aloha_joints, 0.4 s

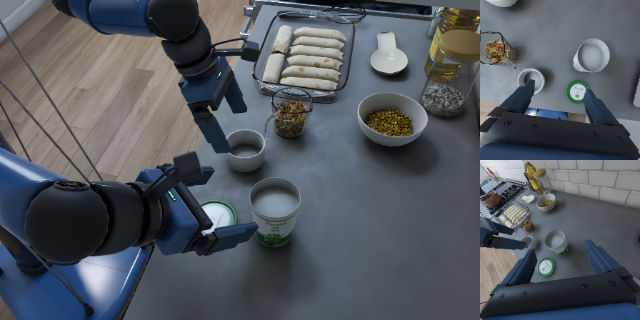R joints 23 33 75 53 -91 121, 683 -281 249, 47 67 -58, 75 -65 -14, 94. L joints -31 35 74 -11 -92 -153, 630 -66 185, 34 1 -94, -3 -100 -2, 94. Torso joints 845. Camera 808 -623 724, -19 65 -73, 97 25 -3
[-0.540, 0.617, 1.292, -0.186, -1.611, -2.670, 1.00, 0.407, 0.578, 1.309, 0.926, -1.595, 2.119, 1.00, 0.845]

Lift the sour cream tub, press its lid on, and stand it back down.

[-0.664, 0.677, 1.098, -0.260, -1.381, -2.558, 1.00, 0.476, 0.501, 1.251, 1.236, -1.361, 1.838, 1.00, 0.845]
